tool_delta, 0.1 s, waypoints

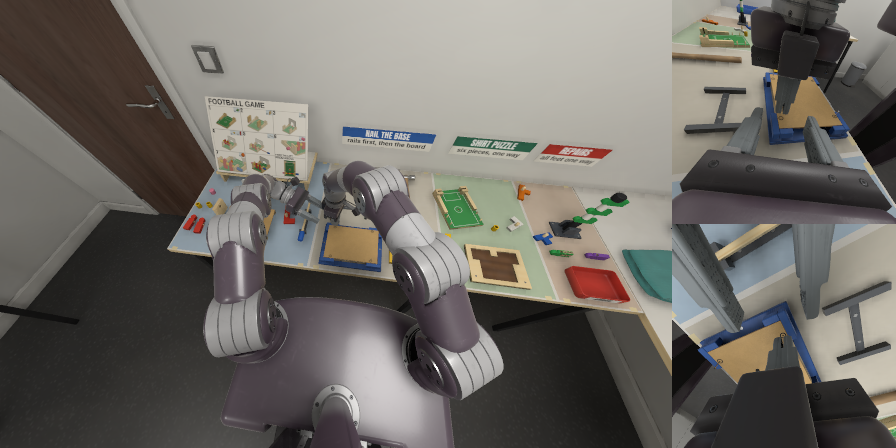R -2 729 481, 0 100 0, 37 0 93, 2. L -63 707 503, 87 35 -35, -37 1 -93, 58. Base. Camera 801, 0 84 54, 100 0 0

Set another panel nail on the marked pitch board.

R505499506500501500498 L499499500500500499500 B500500500
